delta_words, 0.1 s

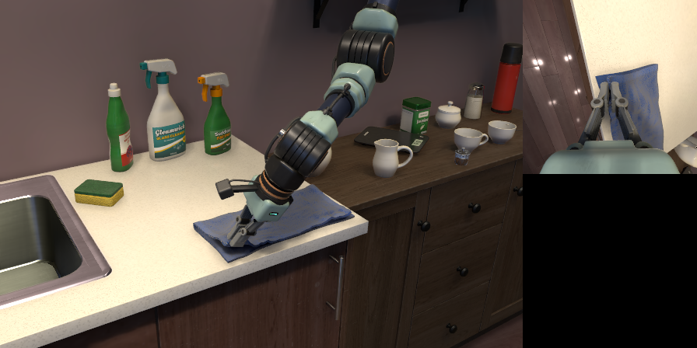R -43 537 881, -48 85 20, -36 -40 84, 2. Base. Camera 1496, 0 42 91, 100 0 0

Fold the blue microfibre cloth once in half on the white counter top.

R right 1 down 15 near 3 tipaway 0 close 2 B500500500
